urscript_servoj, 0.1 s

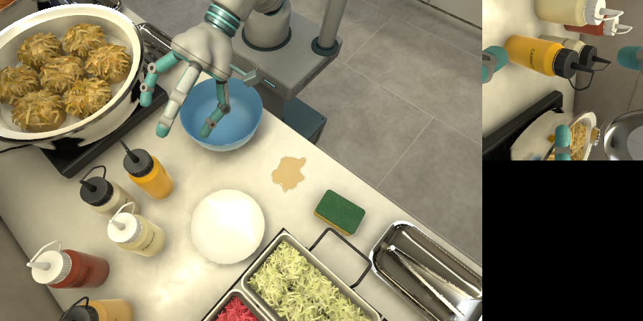R joints -39 -31 24 125 -66 31 115, 534 207 209, 82 5 -57, 53 -47 71, 130, tips 0 -75 179, 65 37 179, -65 37 179. Camera 647 526 658, -28 -33 -90, -69 72 -5
servoj([-0.6786, -0.5487, 0.4135, 2.1789, -1.1579, 0.5471, 2.0062])
rq_move(76)
set_thumb([0.000, -0.075, 0.179])
set_index([0.065, 0.037, 0.179])
set_middle([-0.065, 0.037, 0.179])

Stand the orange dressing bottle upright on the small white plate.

servoj([-0.6445, -0.5369, 0.4660, 2.1586, -1.2571, 0.5166, 2.1022])
rq_move(75)
